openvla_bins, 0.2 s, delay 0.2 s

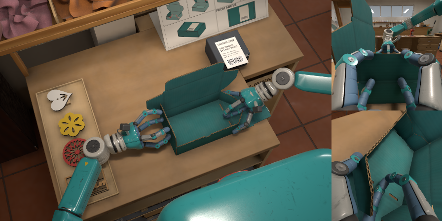R 201 15 1263, -78 53 34, -37 -82 43, 126, tips 0 -62 122, 6 0 122, 0 84 117, -3 0 122. L -9 44 1165, 93 -36 8, 19 29 -94, 73, tips 0 43 123, 40 0 123, 0 -44 123, -40 0 123. Base. Camera 1168, -2 -45 -89

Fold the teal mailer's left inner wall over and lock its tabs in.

128 128 128 128 128 128 237 128 128 128 128 128 128 128 128 128 128 128 128 128 129 129 128 128 128 111 128 125 127 126 128 128 128 132 127 130 128 128 128 128 128
